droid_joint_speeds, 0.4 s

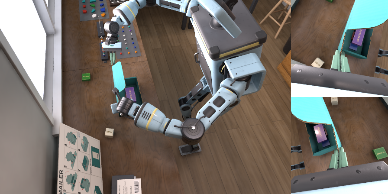R joints 113 38 -111 77 129 -50 -60, 591 -162 183, 9 57 -82, 99 -14 1, 2. L joints 94 40 -80 81 102 -63 -47, 585 154 181, 12 -55 -82, -99 -17 -3, 2. Torso joints 469. Base. Camera 599 837 1252, -12 -55 -82, -98 18 3

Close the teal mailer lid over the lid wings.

[0.40, 0.11, -0.55, 0.68, -0.50, 0.81, 1.23, 1.00, 0.06, 0.24, -0.21, 0.61, -0.56, 0.45, 1.16, 1.00, -0.001, 0.000, 0.000, 0.000]
